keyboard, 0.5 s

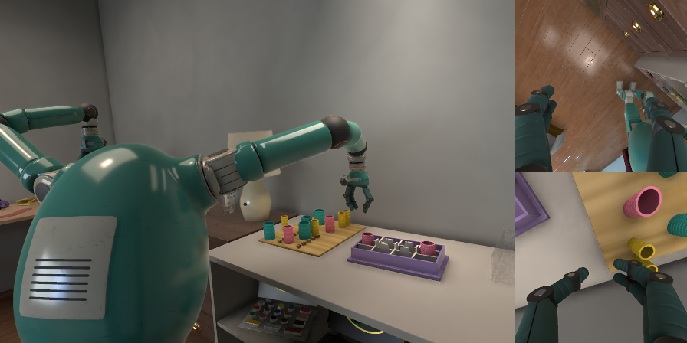R 368 302 1130, 4 100 8, -49 -5 87, 35, tips 0 -27 145, 12 26 147, -12 26 147. L -641 104 1173, 0 100 0, 99 0 -17, 126, tips 0 75 145, 12 -74 147, -12 -74 147. Base. Camera 404, -1 12 99, 100 7 0

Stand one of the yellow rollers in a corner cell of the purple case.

R> a21 f3 w83 k1 q18 l2 x1
